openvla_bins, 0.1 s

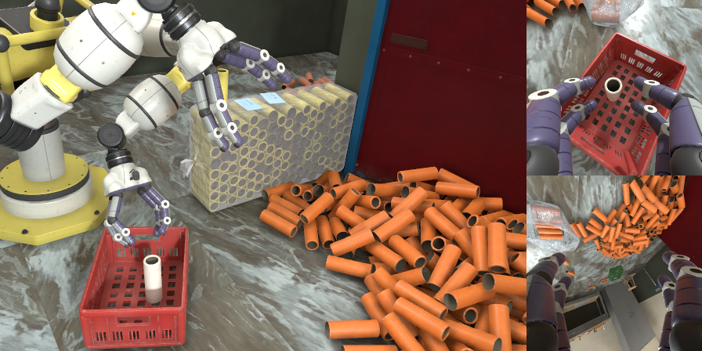R -22 -164 1095, 62 69 38, 50 -72 48, 202, tips 29 -117 235, 29 116 235, -29 116 235, -29 -116 235. L -389 192 1458, 32 95 -5, -80 24 -55, 79, tips 30 52 235, 29 -53 234, -29 -52 235, -29 52 235. Camera 1186, 8 -86 -50

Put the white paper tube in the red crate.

128 128 128 128 128 128 255 128 128 128 128 128 128 128 128 128 128 128 128 125 112 125 128 128 128 101 128 128 128 128 128 128 128 128 128 128 128 128
